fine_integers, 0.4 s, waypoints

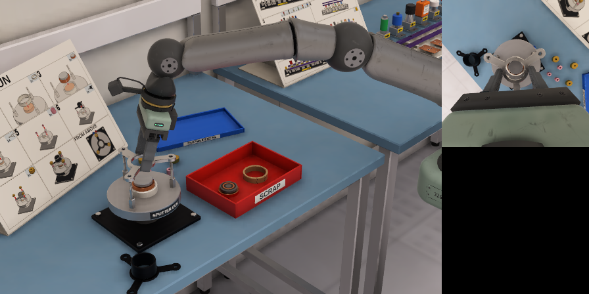R 691 -394 1018, 24 -14 -96, -50 -87 0, 59. Base. Camera 1445 669 1810, -58 -63 -51, -73 68 -2
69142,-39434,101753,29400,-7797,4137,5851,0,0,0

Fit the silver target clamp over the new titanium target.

69147,-39442,101162,29401,-7791,4143,4848,2,4,3
